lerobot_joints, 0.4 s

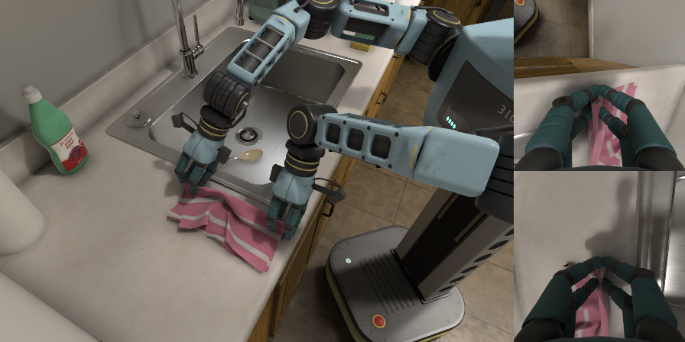R joints 104 29 -110 74 -90 56 5, 666 -141 199, 46 12 -88, -64 -64 -42, 0, tips 19 -3 130, 19 10 131, -19 8 133, -19 -8 133. L joints 119 0 -121 85 -78 77 121, 511 21 197, 30 30 -91, 64 64 42, 0, tips 18 5 132, 19 -6 133, -19 -13 132, -19 3 132. Torso joints 639. Camera 652 325 775, -18 -61 -77, -96 29 0
{"right_j1.pos": 103.5, "right_j2.pos": 29.2, "right_j3.pos": -110.0, "right_j4.pos": 74.0, "right_j5.pos": -90.0, "right_j6.pos": 55.8, "right_j7.pos": 5.2, "right_grip.pos": 0, "right_thumb_x.pos": 18.9, "right_thumb_y.pos": -2.6, "right_thumb_z.pos": 130.4, "right_index_x.pos": 18.6, "right_index_y.pos": 10.3, "right_index_z.pos": 130.7, "right_middle_x.pos": -18.6, "right_middle_y.pos": 7.8, "right_middle_z.pos": 133.0, "right_ring_x.pos": -18.6, "right_ring_y.pos": -8.2, "right_ring_z.pos": 132.8, "left_j1.pos": 119.1, "left_j2.pos": 0.0, "left_j3.pos": -121.5, "left_j4.pos": 84.8, "left_j5.pos": -78.4, "left_j6.pos": 77.4, "left_j7.pos": 121.4, "left_grip.pos": 0, "left_thumb_x.pos": 18.4, "left_thumb_y.pos": 5.4, "left_thumb_z.pos": 132.3, "left_index_x.pos": 18.6, "left_index_y.pos": -5.6, "left_index_z.pos": 133.1, "left_middle_x.pos": -18.6, "left_middle_y.pos": -12.6, "left_middle_z.pos": 131.9, "left_ring_x.pos": -18.6, "left_ring_y.pos": 3.4, "left_ring_z.pos": 132.2, "t1.pos": 639.0}

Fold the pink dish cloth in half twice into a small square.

{"right_j1.pos": 104.4, "right_j2.pos": 27.7, "right_j3.pos": -108.9, "right_j4.pos": 71.6, "right_j5.pos": -88.5, "right_j6.pos": 57.7, "right_j7.pos": 3.7, "right_grip.pos": 0, "right_thumb_x.pos": 18.9, "right_thumb_y.pos": 5.2, "right_thumb_z.pos": 126.7, "right_index_x.pos": 18.6, "right_index_y.pos": -3.8, "right_index_z.pos": 124.4, "right_middle_x.pos": -18.6, "right_middle_y.pos": -13.2, "right_middle_z.pos": 123.0, "right_ring_x.pos": -18.6, "right_ring_y.pos": 12.7, "right_ring_z.pos": 122.8, "left_j1.pos": 120.4, "left_j2.pos": 1.1, "left_j3.pos": -120.6, "left_j4.pos": 84.5, "left_j5.pos": -77.5, "left_j6.pos": 78.7, "left_j7.pos": 119.8, "left_grip.pos": 0, "left_thumb_x.pos": 18.4, "left_thumb_y.pos": -8.6, "left_thumb_z.pos": 126.1, "left_index_x.pos": 18.6, "left_index_y.pos": 15.2, "left_index_z.pos": 122.2, "left_middle_x.pos": -18.6, "left_middle_y.pos": 7.3, "left_middle_z.pos": 123.8, "left_ring_x.pos": -18.6, "left_ring_y.pos": -14.7, "left_ring_z.pos": 122.2, "t1.pos": 639.0}
